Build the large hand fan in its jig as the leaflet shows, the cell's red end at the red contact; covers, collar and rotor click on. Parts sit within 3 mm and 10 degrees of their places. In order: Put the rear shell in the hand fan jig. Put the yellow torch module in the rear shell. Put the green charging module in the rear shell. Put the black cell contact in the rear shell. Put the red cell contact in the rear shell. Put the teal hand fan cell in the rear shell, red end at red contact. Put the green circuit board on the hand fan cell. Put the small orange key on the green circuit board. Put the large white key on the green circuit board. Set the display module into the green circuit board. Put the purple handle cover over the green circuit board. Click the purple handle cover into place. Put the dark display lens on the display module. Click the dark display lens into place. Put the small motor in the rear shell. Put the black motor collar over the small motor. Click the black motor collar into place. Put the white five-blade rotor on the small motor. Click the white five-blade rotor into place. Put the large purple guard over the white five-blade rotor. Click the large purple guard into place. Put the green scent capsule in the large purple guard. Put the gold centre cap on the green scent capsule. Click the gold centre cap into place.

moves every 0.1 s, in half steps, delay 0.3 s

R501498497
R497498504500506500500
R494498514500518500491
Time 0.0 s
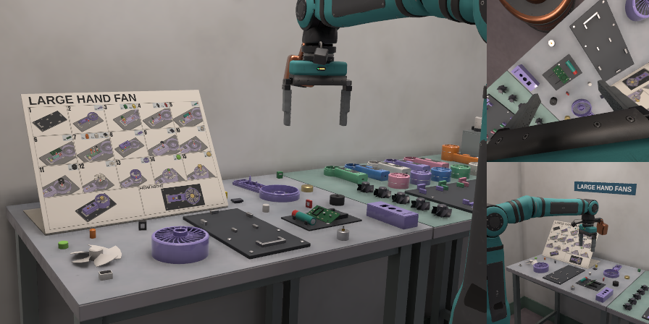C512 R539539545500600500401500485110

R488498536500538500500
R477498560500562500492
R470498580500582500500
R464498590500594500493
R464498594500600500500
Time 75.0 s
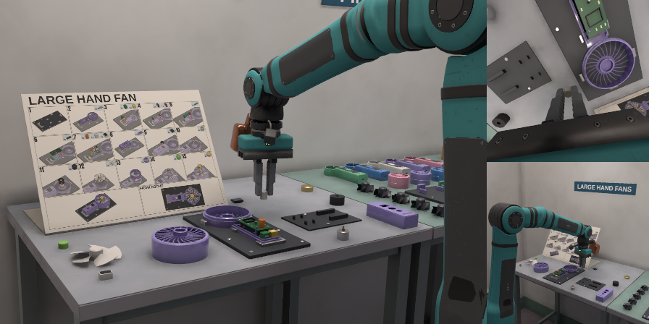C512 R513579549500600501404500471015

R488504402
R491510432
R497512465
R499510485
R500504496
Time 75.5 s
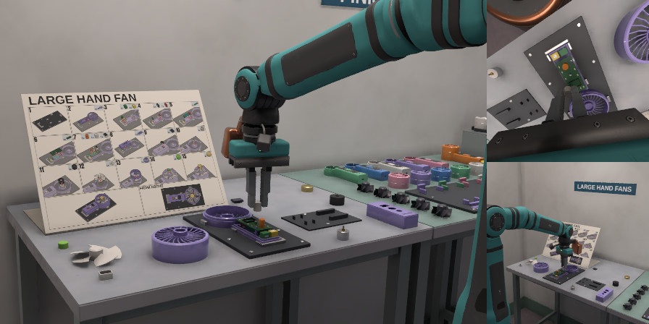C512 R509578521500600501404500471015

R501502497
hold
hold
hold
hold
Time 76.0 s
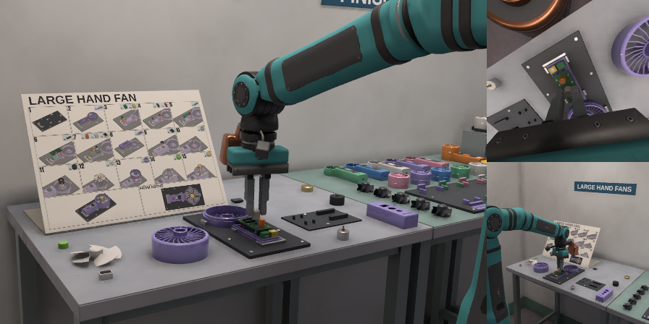C512 R509580517500600500404500471015

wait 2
R502500499
R502502499
R501504497
R501506497
R501506497
R502508499
R502508499
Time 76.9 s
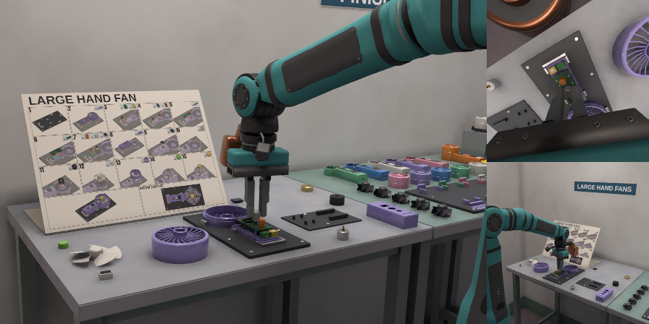C512 R509581517500600500404500471015

hold
hold
hold
R502498499500500500510
R502498499500500500506
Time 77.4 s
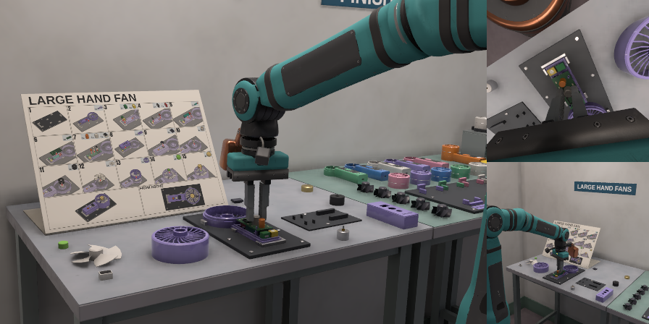C512 R509583517500600500404500471015

hold
hold
R499494498
R499482498
R494468494500500500503
R481464481
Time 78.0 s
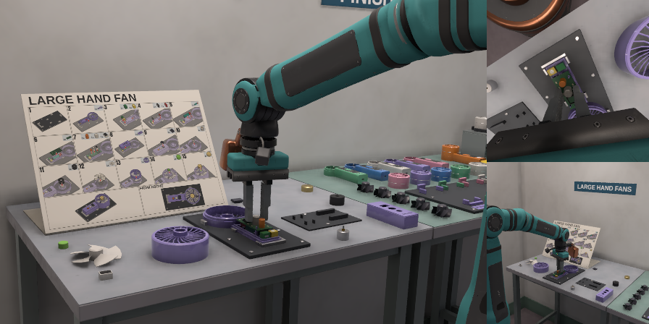C512 R509583517500600500404500471021

R460470463500498500505
R429482438500494500500
R404490418501490502504
R386496405501490502500
R379498397500490500505
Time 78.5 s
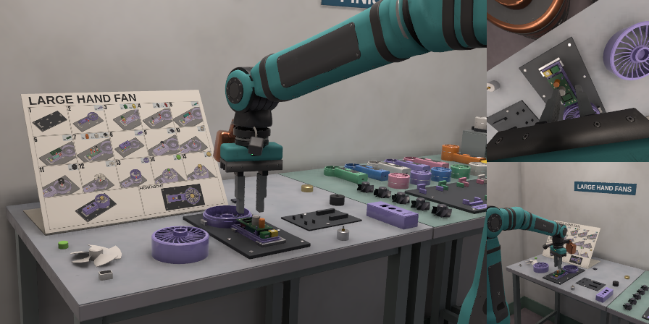C512 R504578513500600500405500470029

R375498394498490501500
R375498394498488501504
R375498394499490503500
R376502396499490503500
R380518399498490501500
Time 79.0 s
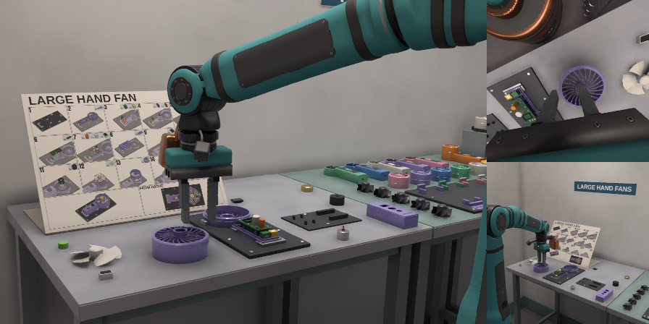C512 R476577490501600501407501462042

R391536406498490501500
R415548425498492501500
R441546450
R470534473
R489520488
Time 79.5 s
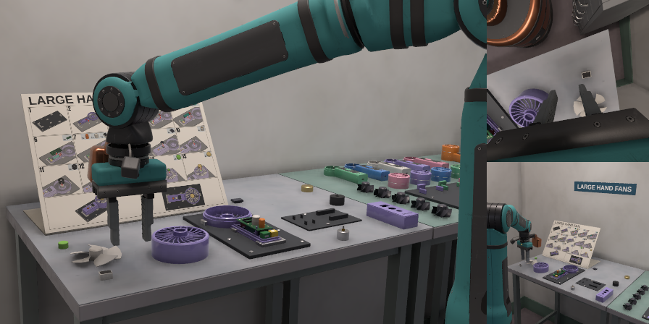C512 R452582470501600501410501455042

R497508495
hold
hold
R502498499
hold
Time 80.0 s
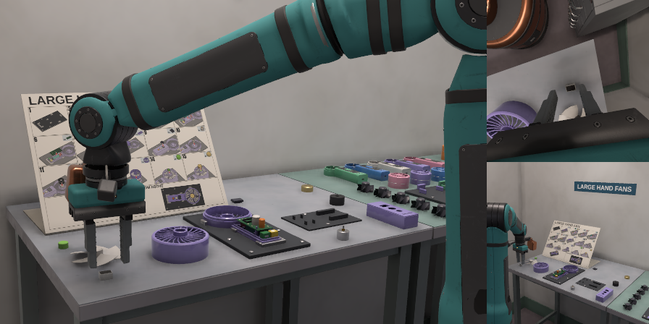C512 R448587466500600500411500455042

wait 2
R498502496500498500492
R497508495500498500487
R494514494
R497516495
R498514496
R501512497
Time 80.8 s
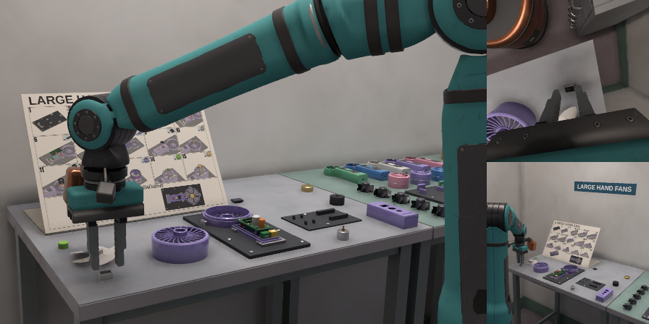C512 R447588466500600500411500454029

hold
R502504499
hold
R502500499500500500481
hold
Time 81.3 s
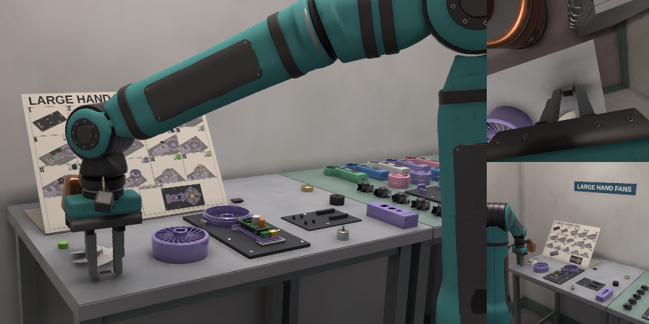C512 R447591466500600500411500454029

hold
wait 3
R509480504
R518460513
R541434535501498502500
R565420558
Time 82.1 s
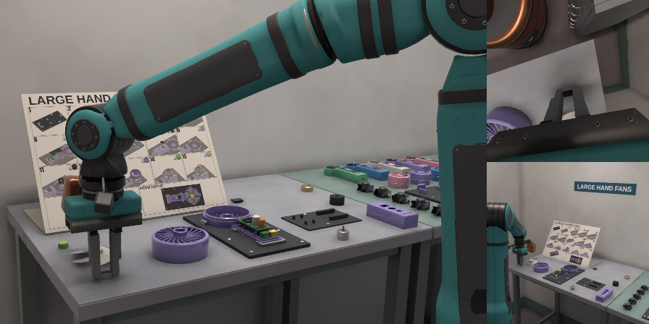C512 R447592466500600500411500454019

R592428582500496500500
R609452598
R617476608502496499500
R621490612502496499500
R621496612502496499500
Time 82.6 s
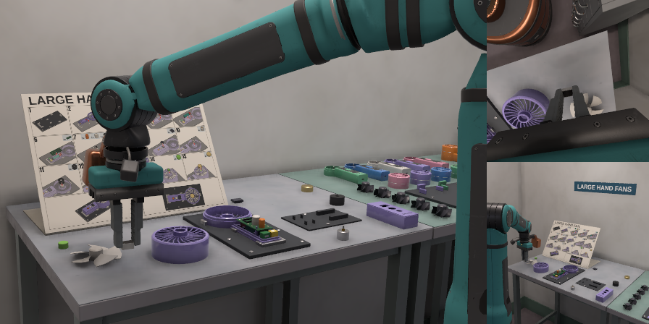C512 R456580475499600500412499453019

R623498611502496499500
R623498611502494499500
R620500610
R611502602501496497500
R596506587501496497500
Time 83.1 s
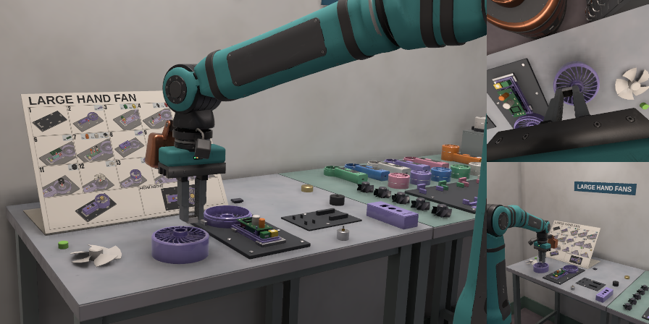C512 R481577498499600499413499451019

R570516563
R543526538
R521526518
R508518507
hold
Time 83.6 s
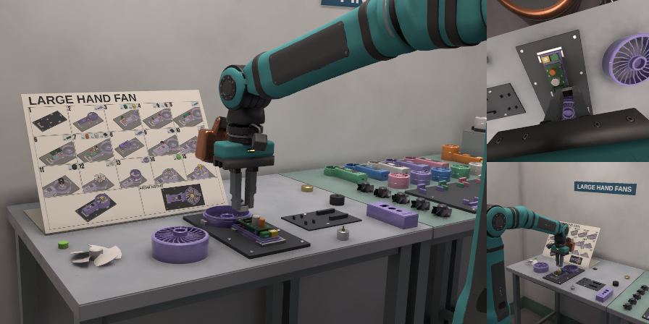C512 R504578520500600499415499448019

R501502497
hold
hold
hold
hold
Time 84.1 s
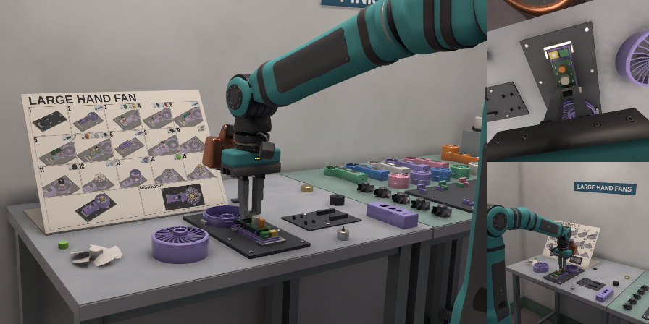C512 R506582521500600499415500448019

hold
R502498499
R502500499
R502502499
R502504499
R502506499
R502508499
hold
R501502497
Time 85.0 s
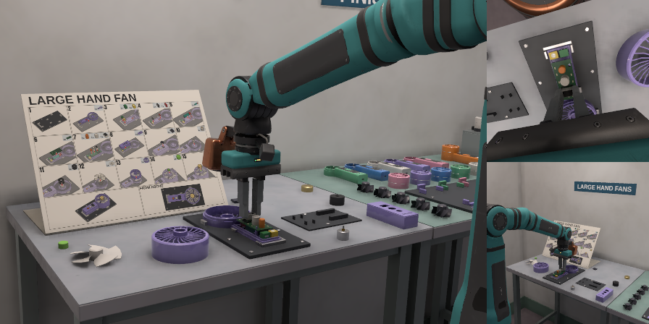C512 R506583521500600499415500448019

hold
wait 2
R502498499501500502510
R502498499501500502506
hold
hold
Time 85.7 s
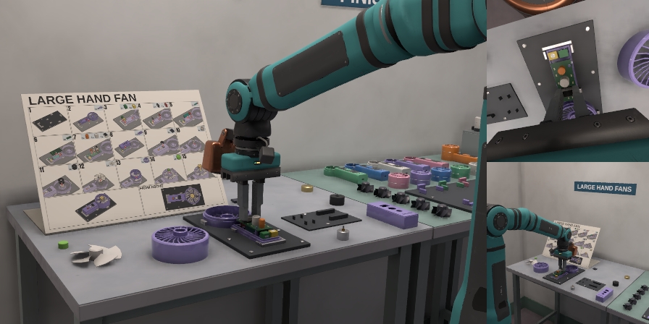C512 R506584521500600499415500448019

R502494499
R504480498
R510466502500500500506
R532460510
R560466523500500500511
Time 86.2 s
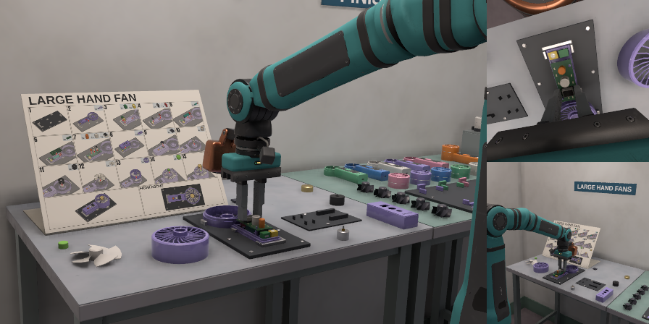C512 R506584521500600500415499448025

R599478538
R630488548502500499509
R650494556
R658496558502500499509
R661498559
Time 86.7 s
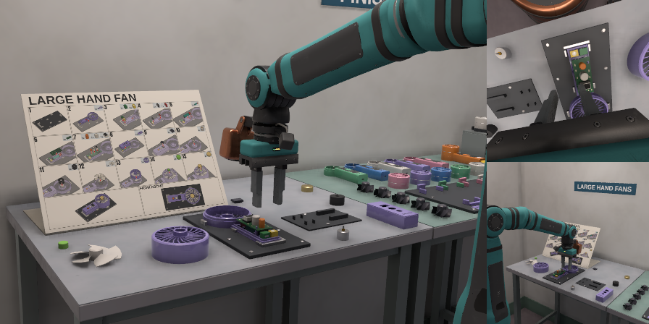C512 R520577527499600500415499448048

R663500558499500498508
R663500558
R661500559501500497500
R655502557
R646506553
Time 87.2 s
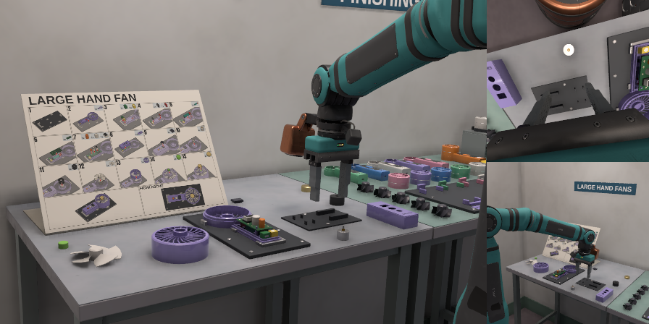C512 R554577540499600499415499448065

R616518542
R581528529
R544526515
R519518506
hold
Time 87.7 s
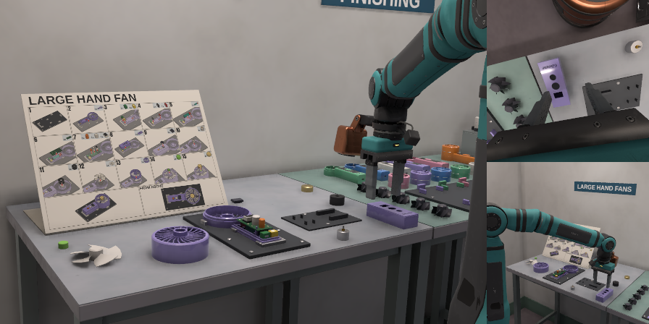C512 R582580551499600500415499448065

R500504500
hold
hold
hold
hold
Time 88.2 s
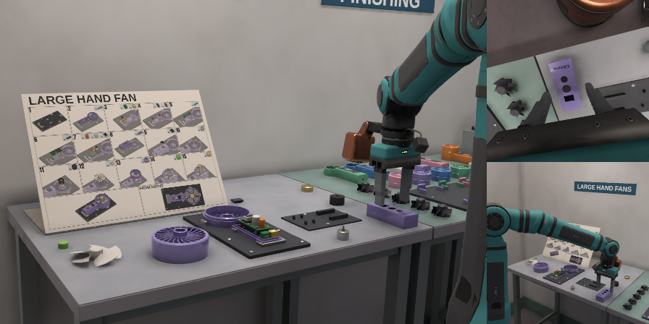C512 R584583552500600500415500448065

hold
hold
hold
R498498496
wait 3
R500504500500500500492
R500512500500500500487
R502526499
R502534499
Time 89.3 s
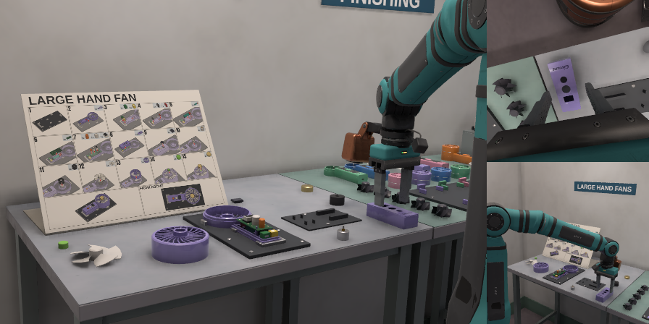C512 R584583552500600500415500448065

R501532497
R499524498
R499514498
R499508498
hold
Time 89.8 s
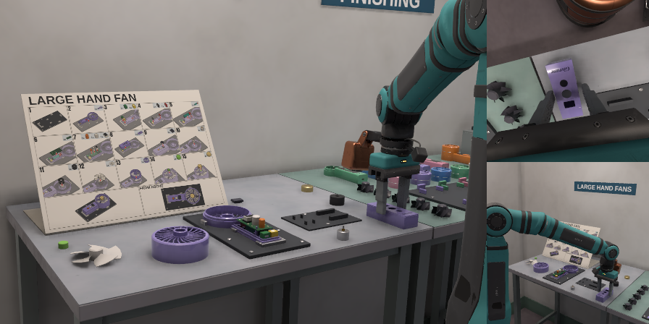C512 R584588552500600500415500448052

hold
hold
R500498500500500500481
hold
hold
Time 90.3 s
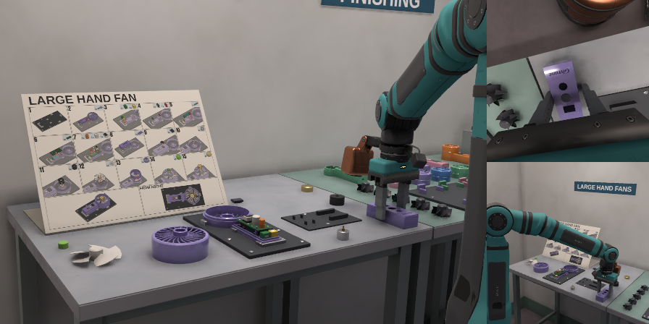C512 R584591552500600500415500448052

R501498497
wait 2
R493482495
R481462490
R452434478
R423418462
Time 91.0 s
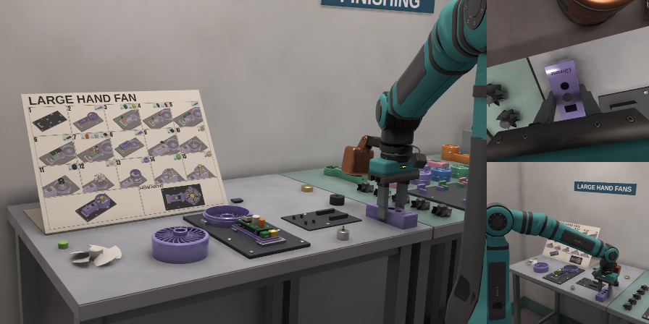C512 R584591552500600500415500448042

R390426448
R369446438
R358472433
R354488431
R352496432
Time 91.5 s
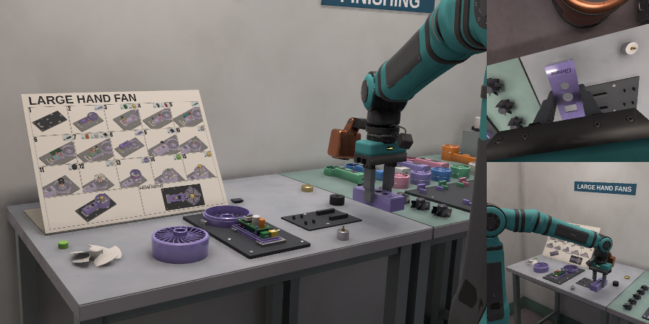C512 R570577545501600500415501448042

R352498432
R352500432
R354500431
R359500432
R371500437
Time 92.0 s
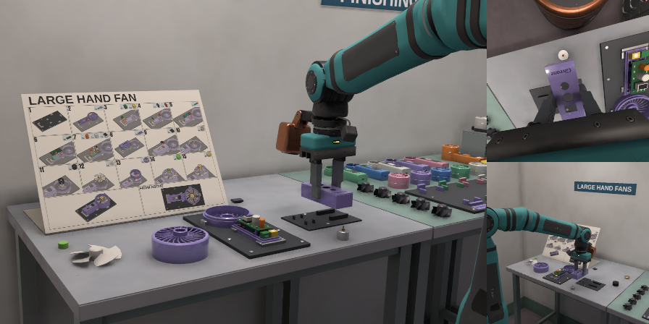C512 R539575531501600500415501448042

R399504452
R430510467
R463510481
R484510491
hold
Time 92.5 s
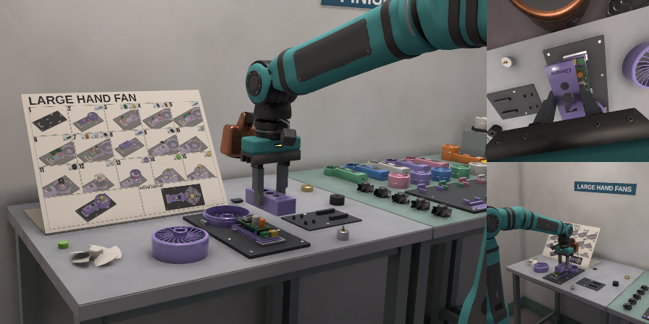C512 R512575518501600500415501448042

hold
R502500499
hold
hold
hold
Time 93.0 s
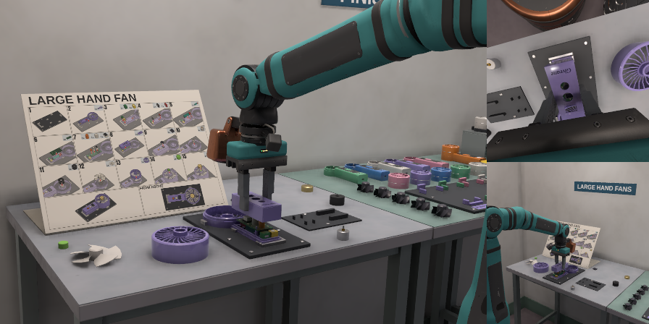C512 R508577517500600500415500448042

hold
hold
hold
R502498499
hold
R504498498
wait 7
R502500499
R502502499
R501504497
R501508497
R501514497
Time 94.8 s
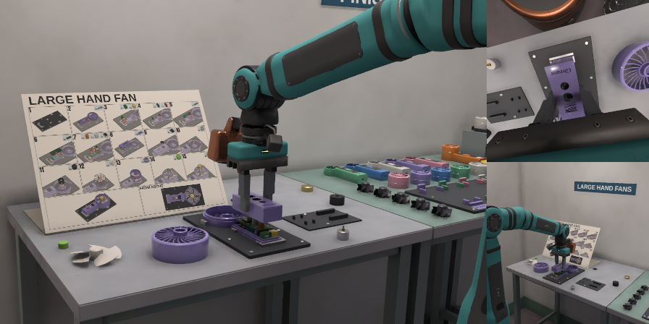C512 R509578517500600500415500448042

R502516499
R500518500
R502518499
R502518499
R502518499
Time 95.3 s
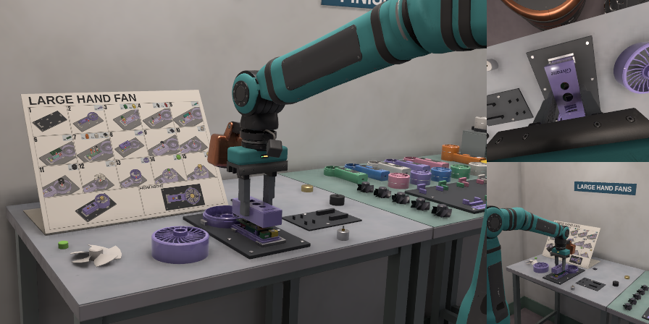C512 R509580517500600500415500448042

R501518497
R501516497
R501512497
R502506499
hold
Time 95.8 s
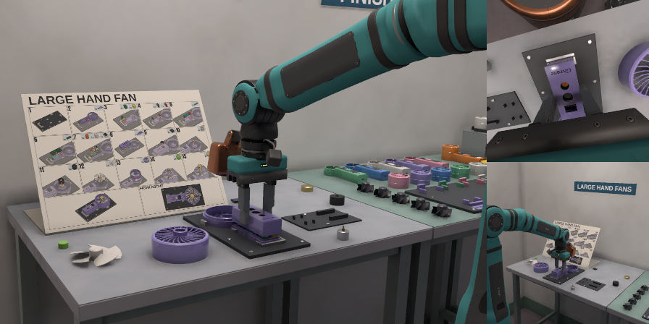C512 R508585517500600500415500448042

hold
R502500499500500500510
R502500499500500500509
hold
hold
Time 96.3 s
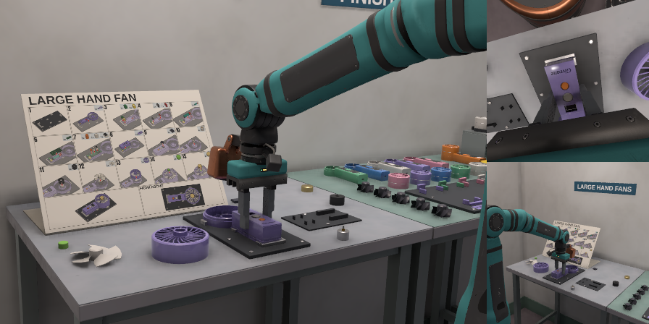C512 R508586517500600500415500448042

R501492497
R501480497
R501470497
R502462499
R502466499
R502476499
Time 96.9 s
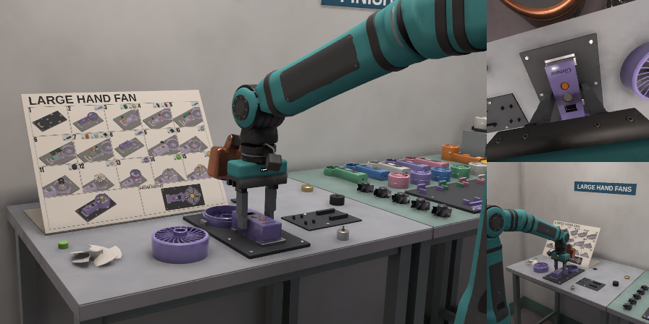C512 R508585517500600500415500448051

R501486497
hold
hold
hold
R502498499500500500470
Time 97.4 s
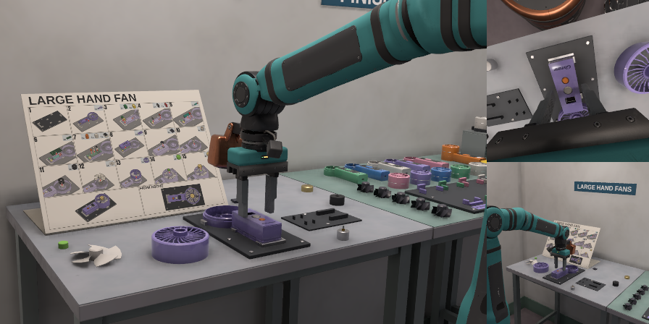C512 R509580517500600500415500448051

hold
hold
hold
R502502499
R502508499
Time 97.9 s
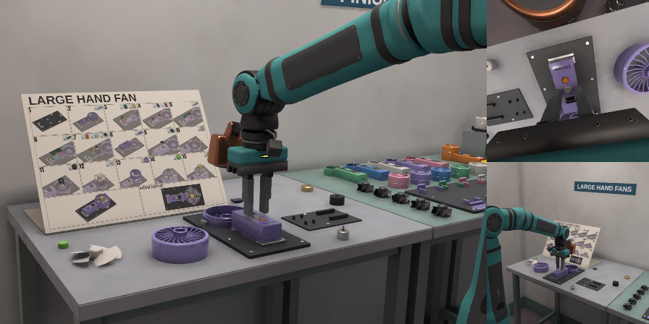C512 R509580517500600500415500448021

R501512497
R501510497
hold
hold
hold
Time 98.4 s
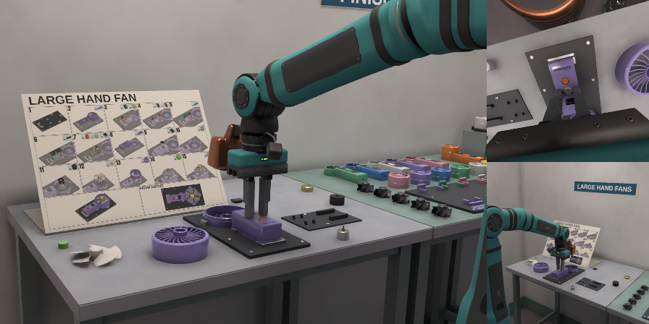C512 R509581517500600500415500448021

hold
R502510499
R502520499
R502530499
R501538497
R501538497500500500500
R501536497
R501526497
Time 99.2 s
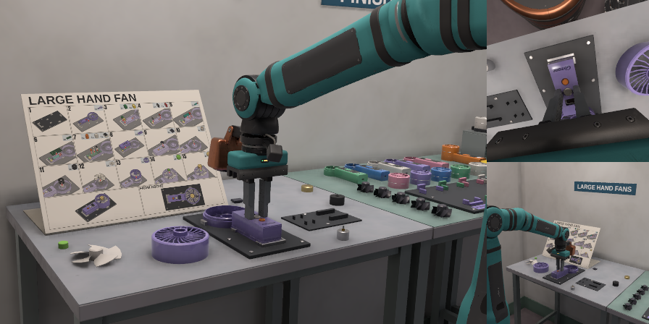C512 R509582517500600500415500448021

R502512499
R502506499
R501500497
hold
R501500497
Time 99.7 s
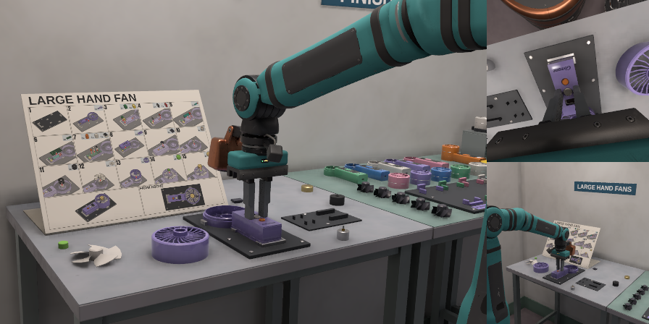C512 R509582517500600500415500448021

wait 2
R505486504
R509474518500500500503
R522472558503502501500
R536480601504502503504
R543492647506504503500
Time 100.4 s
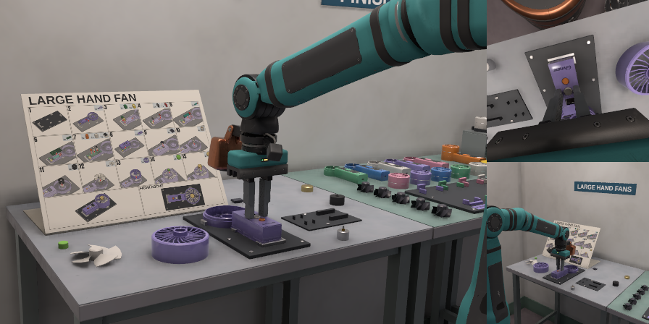C512 R509581517500600500415500448022

R540496672507506505504
R525498677509506504500
R507498671509506504505
R482496657511506503500
R460500642511506503500
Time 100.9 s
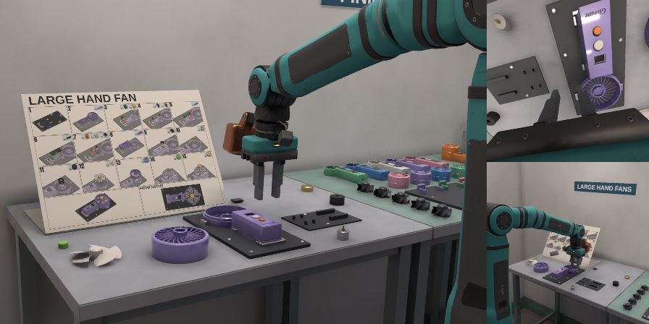C512 R515578543497600503413499450032

R436512623511506503500
R423528602509504504500
R427542575508504502500
R442546549506502503500
R467536522
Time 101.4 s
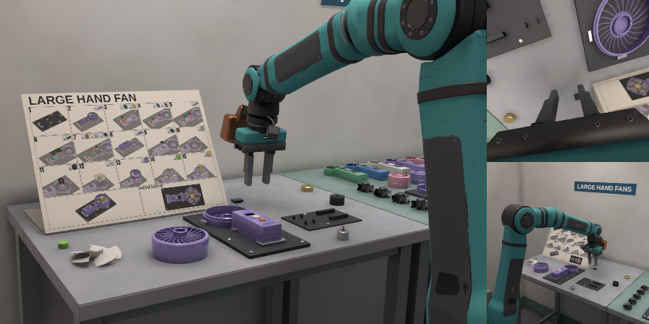C512 R509579575495599509411500454037

R486520508
hold
R502500499
hold
R501498497
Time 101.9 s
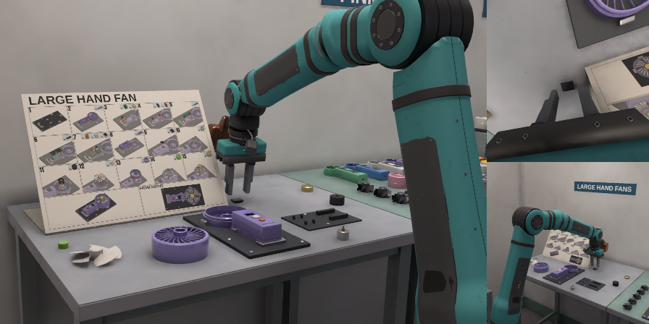C512 R499587584494599512411500455037

hold
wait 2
R502502499
R502508499500500500497
R502514499
R503516496
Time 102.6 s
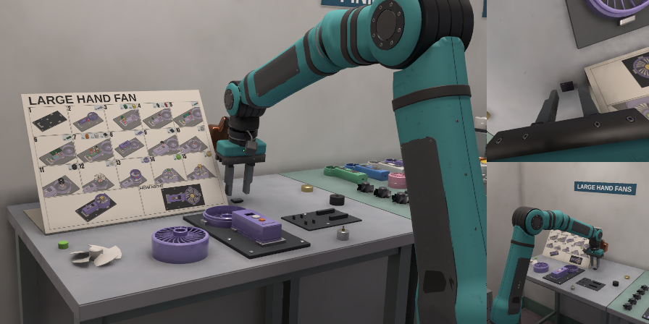C512 R499587584493599512411500455037

R503512496
R502508499
R502506499
hold
hold
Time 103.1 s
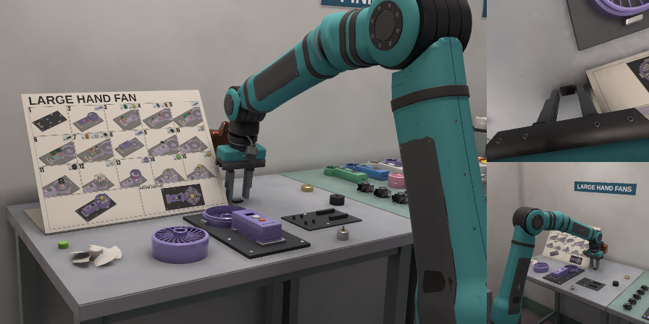C512 R499591583494599512411500455034

hold
R502498499500500500482
hold
hold
hold
hold
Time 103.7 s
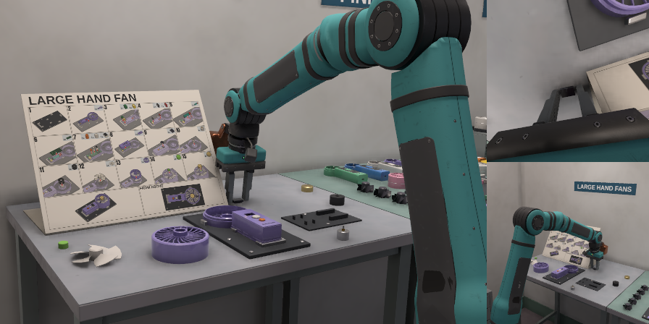C512 R499592583494599512411500455025

hold
R509482495
R517462489
R538434473
R557418454500498500500
R569428429500496500500
R568450407500494500500
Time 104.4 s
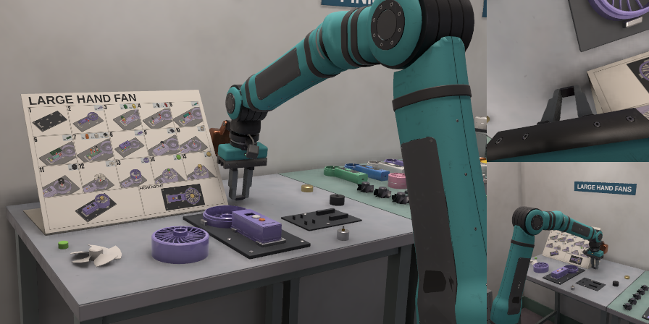C512 R501587582494599512411500455024

R555474387500494500500
R538488371500494500500
R513496355500494500500
R492498341499494498500
R469498333499494498500
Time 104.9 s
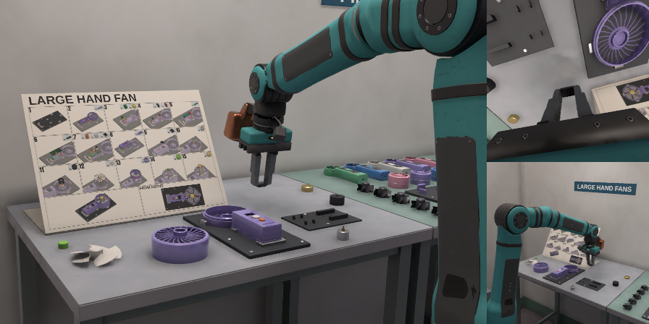C512 R513577565493599513412500452024

R456498337
R455504365498496501500
R464508403
R478508446
R490506476
